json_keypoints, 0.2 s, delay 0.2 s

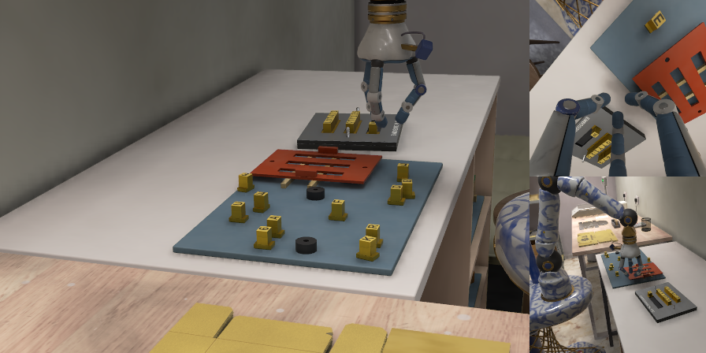R 414 -95 77, -1 1 -100, 95 32 -1, 26, tips 0 -21 146, 18 10 147, -18 11 147. Base. Camera 165 1185 395, 32 -90 -31, -94 -33 -3
{"arm": {"points": [415.0, -95.7, 196.7, 392.1, -101.8, 76.9, 435.3, -87.4, 76.6], "thumb": [0.0, -20.7, 146.4], "index": [17.8, 10.3, 146.6], "middle": [-18.2, 10.7, 146.9]}, "base": [0.0, 0.0, 0.000]}

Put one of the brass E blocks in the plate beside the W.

{"arm": {"points": [377.7, -4.2, 195.9, 362.7, -22.4, 76.0, 390.9, 13.4, 75.8], "thumb": [0.0, -20.8, 146.4], "index": [17.9, 10.4, 146.6], "middle": [-18.1, 10.8, 147.0]}, "base": [0.0, 0.1, 0.000]}
